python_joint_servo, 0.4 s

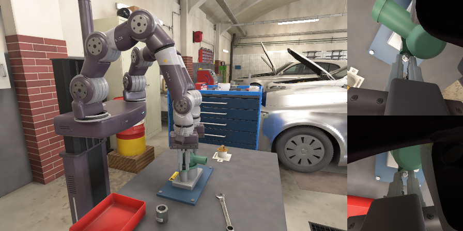R joints 0 28 30 103 0 20 -104, 411 -189 94, -1 0 -100, 97 24 -1, 12. L joints -37 39 29 77 -1 35 -38, 421 -78 94, 1 0 -100, -97 -25 -1, 12. Torso joints 792. Base. Camera 545 -829 433, -25 94 -23, 97 25 -2
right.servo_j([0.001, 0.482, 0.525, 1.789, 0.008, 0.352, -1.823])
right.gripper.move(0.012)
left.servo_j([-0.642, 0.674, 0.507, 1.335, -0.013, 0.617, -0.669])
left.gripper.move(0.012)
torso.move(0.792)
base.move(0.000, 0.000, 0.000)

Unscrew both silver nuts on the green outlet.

right.servo_j([-0.009, 0.494, 0.520, 1.765, 0.014, 0.369, -2.450])
right.gripper.move(0.000)
left.servo_j([-0.651, 0.667, 0.512, 1.344, -0.002, 0.611, -0.039])
left.gripper.move(0.000)
